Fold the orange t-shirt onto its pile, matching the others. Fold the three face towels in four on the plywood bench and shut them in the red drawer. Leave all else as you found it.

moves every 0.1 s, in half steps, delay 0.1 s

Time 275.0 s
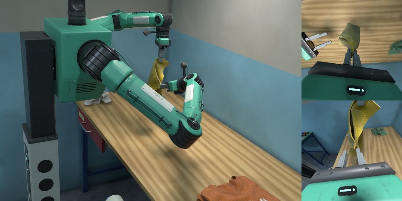C522 R528644662440534573577500564030e543643531 L523621688500600500478500598007e456582751

hold
hold
hold
hold
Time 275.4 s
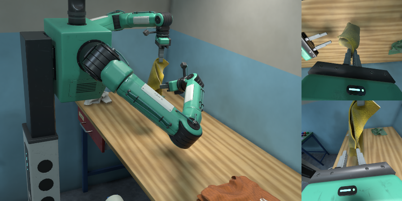C522 R528644662440534573577500564030e543643531 L523621688500600500478500598007e456582751

hold
hold
hold
hold
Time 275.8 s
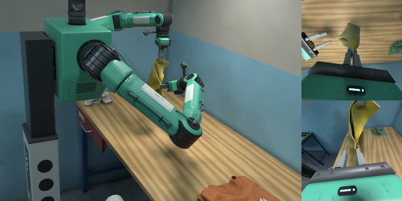C522 R528644662440534573577500564030e543643531 L523621688500600500478500598007e456582751

hold
R490502511
R484506521
R482510526
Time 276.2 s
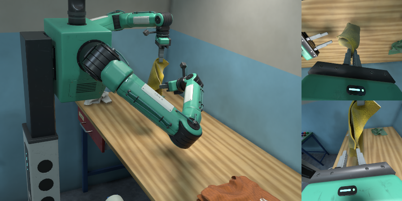C522 R527645663440534573577500564030e543643532 L523621688500600500478500598007e456582751

R481510524
R484508518
R485506515
R486504513
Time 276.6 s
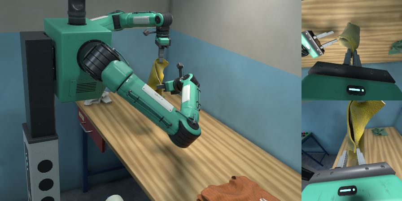C522 R523647668440534573577500564030e543645537 L523621688500600500478500598007e456582751

R485504512
R485506515
R485506515
R486506513 L498498499
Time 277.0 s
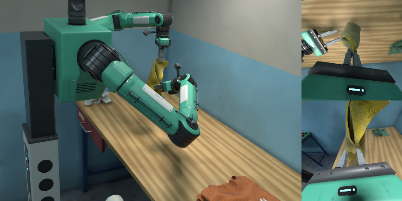C522 R521648671440534572577500564030e542647540 L523621688500600500478500598007e456582751

R487504511
R490502506
R495500502
hold
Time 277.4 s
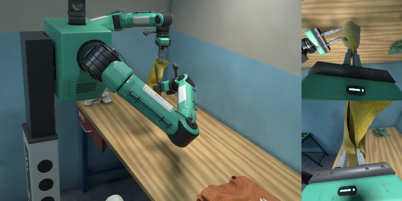C522 R519649673440534573577500564030e542648542 L523621688500600500478500598007e456582751

hold
hold
hold
hold
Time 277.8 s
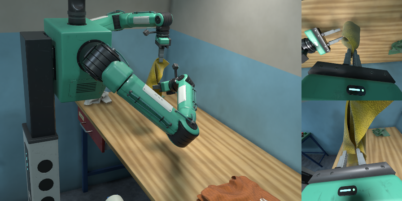C522 R519649673440534573577500564030e542648542 L523621688500600500478500598007e456582751

R499496497
hold
hold
hold
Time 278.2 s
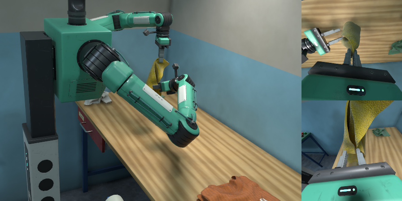C522 R519649673440534573577500564030e542648542 L523621688500600500478500598007e456582751

hold
hold
hold
hold
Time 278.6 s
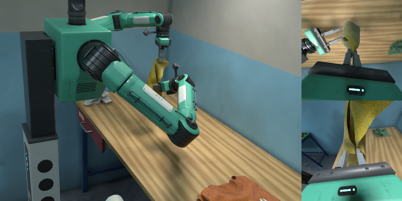C522 R519649673440534573577500564030e542648542 L523621688500600500478500598007e456582751

hold
hold
R503496495e505492498
R506494488
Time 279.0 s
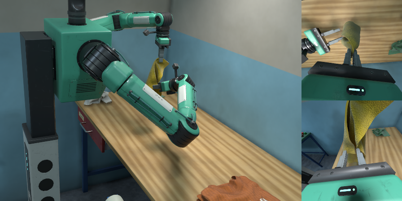C522 R519649673440534573577500564030e542648542 L523621688500600500478500598007e456582751

R510492485
R508492484
R500494487
R490498488
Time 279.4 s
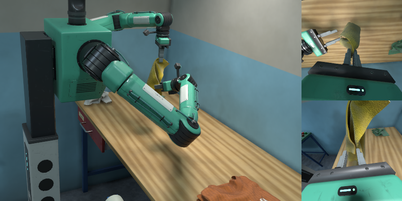C522 R521648670440534573577500564030e543646539 L523621688500600500478500598007e456582751

R485498490
R484498492
R488502498
R488504505
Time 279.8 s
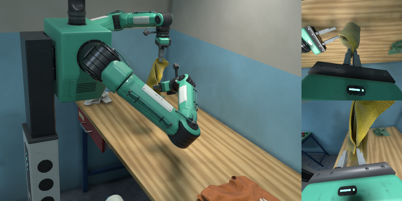C522 R519648669440534573577500564030e542646537 L523621688500600500478500598007e456582751

R488504510
R489502512
R489502512
R488502510
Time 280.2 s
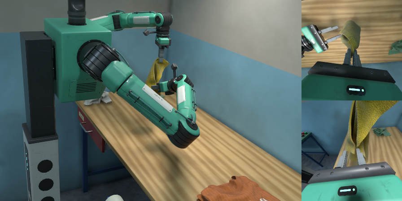C522 R517649671440534573577500564030e542647539 L523621688500600500478500598007e456582751

R491502504
hold
hold
hold
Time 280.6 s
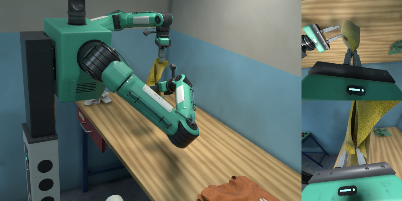C522 R516649672440534573577500564030e542648540 L523621688500600500478500598007e456582751

hold
hold
hold
hold
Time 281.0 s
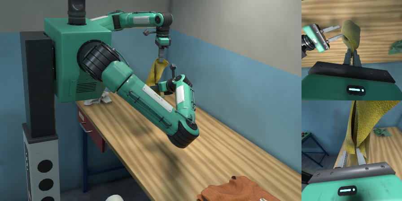C522 R516649672440534573577500564030e542648540 L523621688500600500478500598007e456582751

hold
R516492483500500500504
R530486468500500500507
R537484460
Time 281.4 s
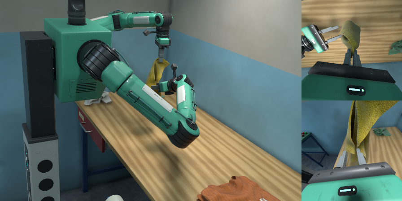C522 R518649670440534573577500564037e542647539 L523621688500600500478500598007e456582751

R536484462500500500504
R536484462e505482473
R536484462500500500503
R537482463
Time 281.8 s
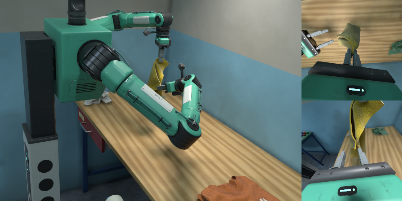C522 R526646662440534573577500563044e542644532 L523621688500600500478500598007e456582751

R535482468500498500500 L496498500500504500500
R522474496500492500500 L490500502500516500500
R512464524500486500500 L483502507500526500500
R506460539502484501500 L481502510500532500500
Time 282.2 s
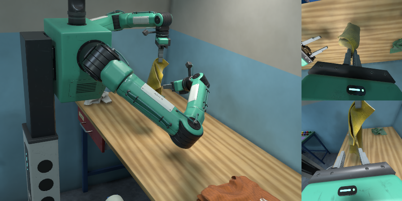C522 R533641658438534570575500566044e543641529 L522621688500600500485500599007e456582751

R505460541501484503500 L478502511500534500500
R505462539501482503500 L480502508500532500500
R506460537500482500500 L479502505500532500500
R506460537500484500500e521472572 L479502505500534500500e485500508
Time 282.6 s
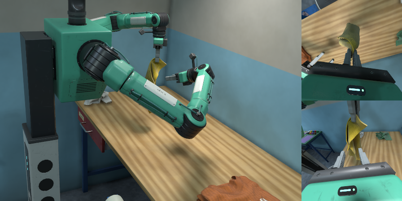C522 R535633667428532562565501576044e548639544 L518622691500600500508500600007e452584753

R506460539502484501500e519470571 L480502508500534500500
R506462539502484501500 L480502508500532500500
R507460538502484501500 L480502508500532500500
R507460538502484501500 L480500508500532500500
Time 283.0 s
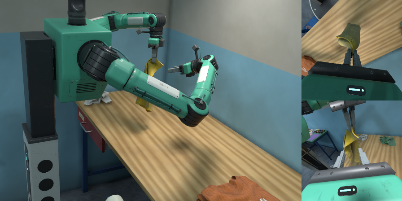C522 R536625675421532553555500583044e552633558 L514623692500600500532500595007e449584755

R505464534500484500500 L481502506500530500500
R501476521500490500500 L487500502500520500500
hold
R500498496
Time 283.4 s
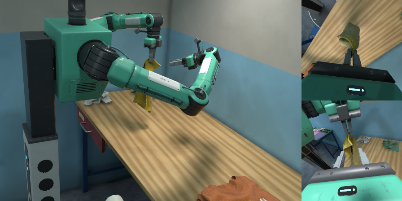C522 R537619682416531545547500588044e553628572 L511623694500600500548500588007e445585757

hold
hold
hold
hold
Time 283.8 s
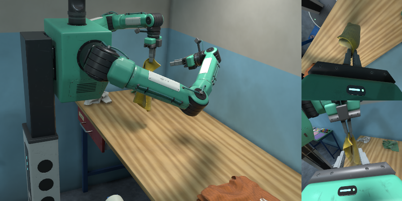C522 R538619681416531545548500588044e553628572 L511623694500600500548500588007e445585757

L499498497
hold
hold
hold
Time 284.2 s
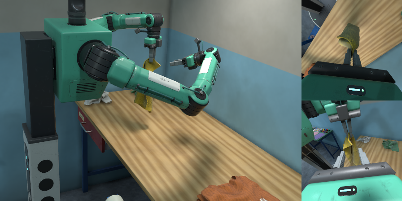C522 R538619681416531545548500588044e553628572 L511623694500600500547500588007e446585757

hold
L497498496
hold
hold
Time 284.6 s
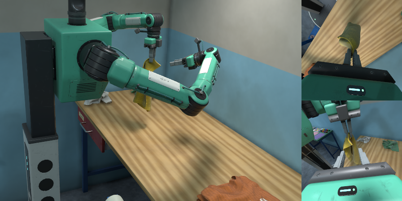C522 R538619681416531545548500588044e553628572 L511623694500600500547500588007e446585757

hold
hold
hold
hold
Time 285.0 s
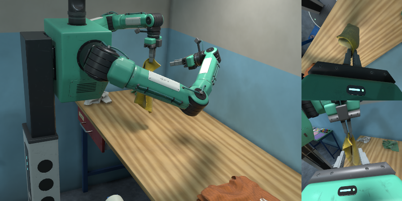C522 R538619681416531545548500588044e553628572 L511623693500600500547500588007e446585757

hold
hold
hold
hold
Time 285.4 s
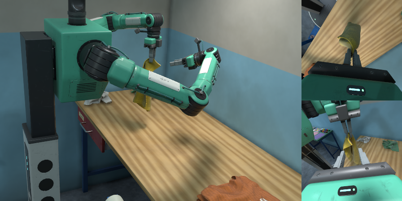C522 R538619681416531545548500588044e553628572 L511623693500600500547500588007e446585757

hold
hold
hold
hold
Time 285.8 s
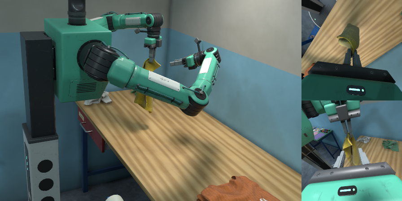C522 R538619681416531545548500588044e553628572 L511623693500600500547500588007e446585757

hold
hold
hold
hold
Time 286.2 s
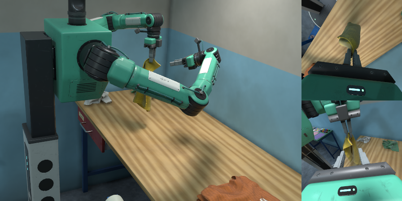C522 R538619681416531545548500588044e553628572 L511623693500600500547500588007e446585757

hold
hold
hold
hold
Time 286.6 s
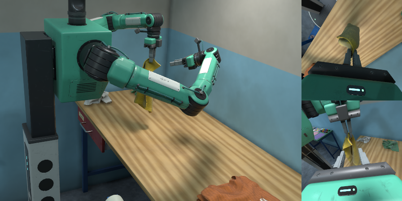C522 R538619681416531545548500588044e553628572 L511623693500600500547500588007e446585757

hold
hold
hold
hold
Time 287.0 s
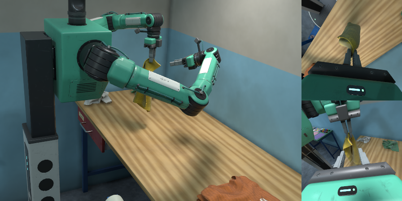C522 R538619681416531545548500588044e553628572 L511623693500600500547500588007e446585757

hold
hold
hold
hold
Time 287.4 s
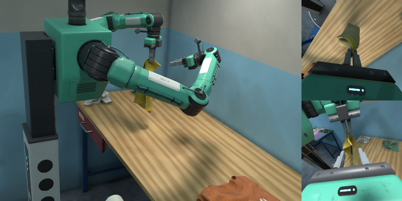C522 R538619681416531545548500588044e553628572 L511623693500600500547500588007e446585757

hold
R482504504
R467512512500500500497
R459516514
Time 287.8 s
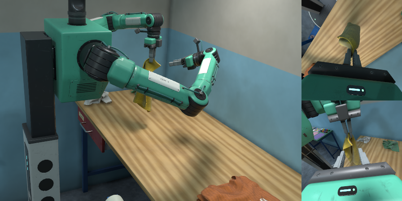C522 R535620682416531545548500588043e553628572 L511623693500600500547500588007e446585757

R460514515
R460514515
R461514514e493508510
R467512512
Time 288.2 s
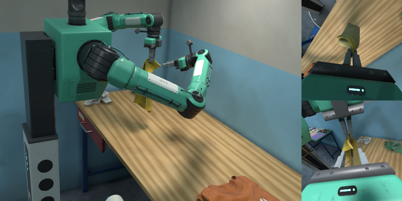C522 R527623686416531545548500588041e551632574 L511623693500600500547500588007e446585757

R469510511
R471508512
R473506513
R473508513
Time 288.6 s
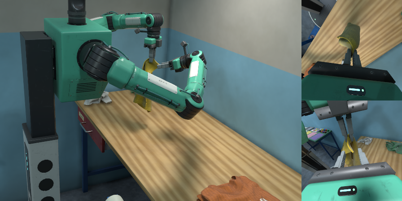C522 R521625689416531545548500588041e549633575 L511623693500600500547500588007e446585757

R475508509
R484504505
hold
L499498497
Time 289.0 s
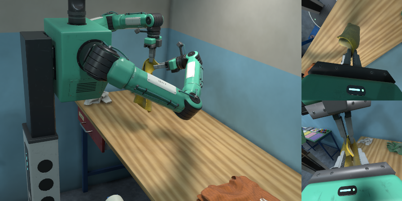C522 R517627691416531545548500588041e548635577 L511623694500600500547500588007e446585757

R497498496500500500489
hold
hold
R499498497
